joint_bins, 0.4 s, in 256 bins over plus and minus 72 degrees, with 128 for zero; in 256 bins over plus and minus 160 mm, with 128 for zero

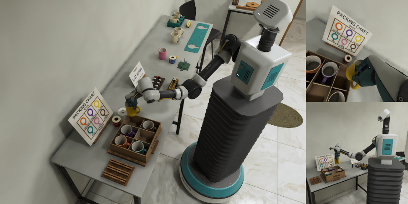R joints 44 -2 69 -27 -97 56, 600 -283 226, -4 12 -99, 47 -88 -13, 0, tips 17 38 125, 19 53 121, 4 49 118, -10 40 66, -21 39 60. Torso joints 444. Base. Camera 945 550 1227, -34 -59 -73, -87 49 1

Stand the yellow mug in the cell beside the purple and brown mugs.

128 128 128 128 128 128 0 128 128 128 128 128 128 128 128 128 128 128 128 128 128 128 128 138 140 127
